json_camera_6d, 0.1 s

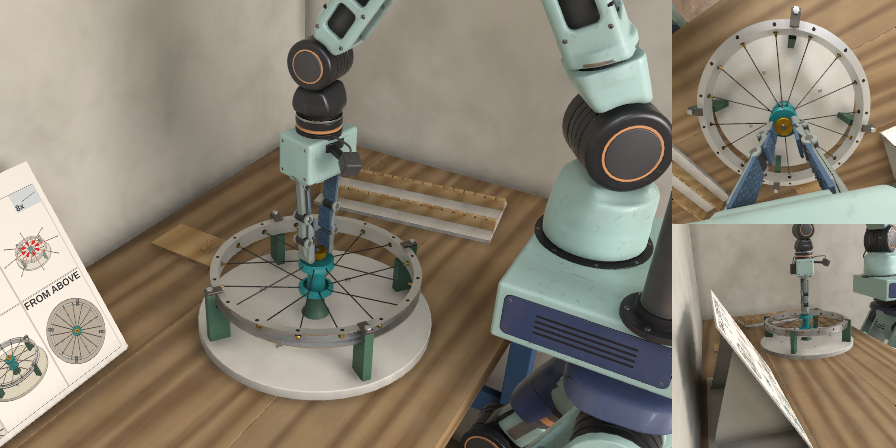R -29 28 1142, -3 85 52, -68 36 -64, 27. Base. Camera 752, 3 -86 -51
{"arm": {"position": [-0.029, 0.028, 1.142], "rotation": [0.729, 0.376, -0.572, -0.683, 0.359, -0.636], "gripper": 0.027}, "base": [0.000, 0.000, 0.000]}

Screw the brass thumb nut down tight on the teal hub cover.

{"arm": {"position": [-0.027, 0.029, 1.141], "rotation": [0.333, 0.499, -0.800, -0.942, 0.148, -0.300], "gripper": 0.000}, "base": [0.000, 0.000, 0.000]}
